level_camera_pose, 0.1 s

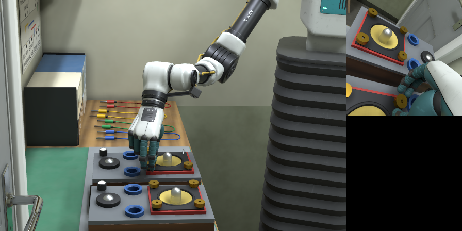R -33 564 1226, 0 100 1, -23 0 -97, 26, tips 15 26 124, 23 68 125, 6 67 125, -9 40 62, -22 40 56. Base. Camera 697, 1 34 94, 100 -4 0
R492641556500600501477500403026t500500500i500500500m500500500r500500500l500500500 B500500500

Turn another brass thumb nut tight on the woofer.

R492641556500600500516500401019t500504501i500496500m500496501r499501504l501500504
